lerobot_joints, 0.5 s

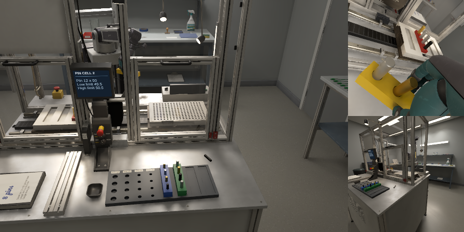R joints -6 101 10 -33 -83 65, 602 -35 1087, 2 2 -100, 51 -86 0, 28, tips 15 26 122, 20 69 123, 4 69 123, -12 69 120, -27 65 108. Torso joints 697. Base. Camera 2224 -656 1718, -75 45 -49, 50 86 2
{"j1.pos": -5.9, "j2.pos": 100.6, "j3.pos": 10.3, "j4.pos": -32.6, "j5.pos": -83.3, "j6.pos": 64.5, "grip.pos": 30, "thumb_x.pos": 15.3, "thumb_y.pos": 25.9, "thumb_z.pos": 122.0, "index_x.pos": 20.2, "index_y.pos": 69.4, "index_z.pos": 123.1, "middle_x.pos": 3.9, "middle_y.pos": 69.3, "middle_z.pos": 122.7, "ring_x.pos": -12.5, "ring_y.pos": 69.5, "ring_z.pos": 119.7, "little_x.pos": -26.9, "little_y.pos": 65.0, "little_z.pos": 108.0, "t1.pos": 697.2, "forward.pos": 0.0, "left.pos": 0.0, "turn_left.pos": 0.0}

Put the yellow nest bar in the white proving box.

{"j1.pos": -5.9, "j2.pos": 100.8, "j3.pos": 10.6, "j4.pos": -32.6, "j5.pos": -83.5, "j6.pos": 64.4, "grip.pos": 14, "thumb_x.pos": 16.6, "thumb_y.pos": 53.0, "thumb_z.pos": 111.9, "index_x.pos": 19.8, "index_y.pos": 52.4, "index_z.pos": 119.1, "middle_x.pos": 4.4, "middle_y.pos": 59.6, "middle_z.pos": 119.1, "ring_x.pos": -12.2, "ring_y.pos": 66.7, "ring_z.pos": 118.7, "little_x.pos": -26.9, "little_y.pos": 64.9, "little_z.pos": 108.0, "t1.pos": 697.4, "forward.pos": -13.7, "left.pos": -88.4, "turn_left.pos": 2.1}
